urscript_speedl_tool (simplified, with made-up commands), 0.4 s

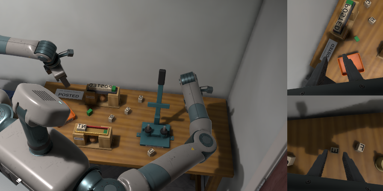R 339 1237 987, 35 93 -13, -34 0 -94, 46. L -318 1083 1083, 12 94 32, 49 23 -84, 46. Base. Camera 1290, 4 73 68, 100 -5 0

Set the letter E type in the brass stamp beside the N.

right: speedl(in_tool([0.001, -0.002, 0.044, 0.00, 0.00, 0.01]), a=5)
right: rq_move(169)
left: speedl(in_tool([0.000, 0.000, 0.000, 0.00, 0.00, 0.00]), a=5)
left: rq_move(163)
set_base([0.000, 0.000, 0.000])
